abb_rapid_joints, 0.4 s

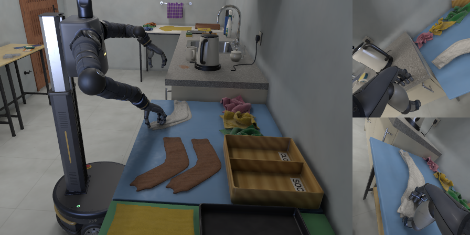R joints 47 78 -93 133 12 -35 58, 362 -232 17, 6 3 -100, 85 52 7, 46, tips 15 16 124, 21 77 125, 4 77 125, -13 79 121, -27 80 109. L joints 69 63 -71 144 50 -86 71, 409 188 197, 0 0 -100, -99 10 0, 52, tips 15 -13 124, 21 -80 125, 4 -81 125, -13 -81 122, -28 -83 109. Torso joints 686. Base. Camera 291 -1519 670, 13 89 -43, 99 -13 2
T_ROB_R: MoveAbsJ [47.2,78.4,-92.9,132.6,12.4,-35.0,58.2], vmax, fine, tool0;
T_ROB_R: g_MoveTo 46.1;
T_ROB_R: Set_thumb [14.6,16.2,124.2];
T_ROB_R: Set_index [21.4,77.2,125.3];
T_ROB_R: Set_middle [4.1,77.3,125.2];
T_ROB_R: Set_ring [-12.6,78.5,121.2];
T_ROB_R: Set_little [-27.4,79.7,109.0];
T_ROB_L: MoveAbsJ [69.1,63.2,-71.0,143.9,49.5,-86.1,71.5], vmax, fine, tool0;
T_ROB_L: g_MoveTo 52.2;
T_ROB_L: Set_thumb [14.9,-13.0,124.3];
T_ROB_L: Set_index [21.2,-80.0,125.1];
T_ROB_L: Set_middle [3.7,-80.6,125.3];
T_ROB_L: Set_ring [-12.6,-80.7,121.9];
T_ROB_L: Set_little [-27.8,-82.9,109.0];
Set_torso [685.9];
Set_base [0.0,0.0,0.0];

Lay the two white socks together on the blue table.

T_ROB_R: MoveAbsJ [47.0,78.4,-93.0,132.4,12.3,-34.8,58.2], vmax, fine, tool0;
T_ROB_R: g_MoveTo 22.9;
T_ROB_R: Set_thumb [14.8,26.1,124.3];
T_ROB_R: Set_index [21.3,66.6,125.4];
T_ROB_R: Set_middle [4.1,67.4,125.3];
T_ROB_R: Set_ring [-12.6,65.8,121.2];
T_ROB_R: Set_little [-27.4,66.7,109.0];
T_ROB_L: MoveAbsJ [69.2,63.1,-70.9,143.8,49.6,-86.2,71.5], vmax, fine, tool0;
T_ROB_L: Set_thumb [15.0,-12.7,124.0];
T_ROB_L: Set_middle [3.7,-80.9,125.0];
T_ROB_L: Set_ring [-12.5,-80.9,121.9];
T_ROB_L: Set_little [-27.5,-82.8,109.3];
